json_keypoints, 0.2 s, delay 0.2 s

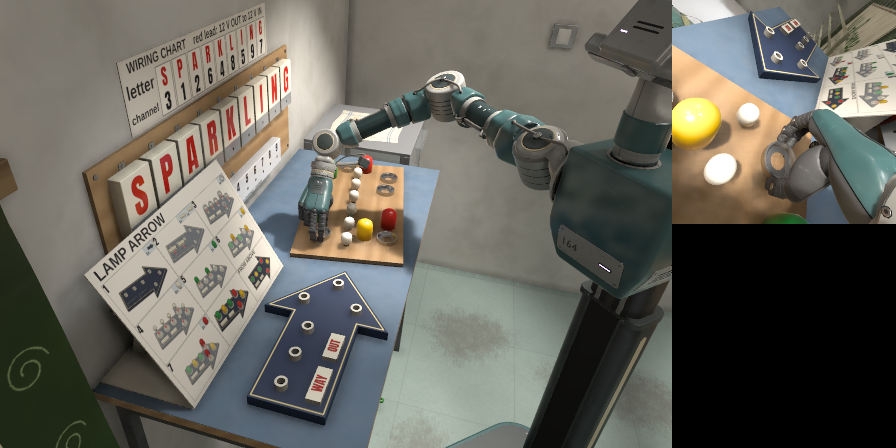R 371 -532 28, 1 0 -100, 62 78 1, 49, tips 15 14 125, 24 78 126, 6 78 126, -10 40 66, -21 40 59. Base. Camera 810 443 758, -37 -75 -55, -90 43 3
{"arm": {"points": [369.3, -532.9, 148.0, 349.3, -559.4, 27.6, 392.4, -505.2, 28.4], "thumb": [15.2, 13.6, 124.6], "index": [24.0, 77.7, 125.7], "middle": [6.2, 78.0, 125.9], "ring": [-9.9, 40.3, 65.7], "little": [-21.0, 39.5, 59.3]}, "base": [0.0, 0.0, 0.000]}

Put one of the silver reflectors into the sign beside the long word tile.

{"arm": {"points": [369.2, -533.3, 146.5, 354.5, -553.1, 26.2, 386.8, -512.4, 26.8], "thumb": [16.3, 36.2, 120.1], "index": [23.0, 65.8, 123.4], "middle": [6.2, 67.3, 122.3], "ring": [-9.8, 40.3, 61.0], "little": [-20.3, 40.6, 55.1]}}
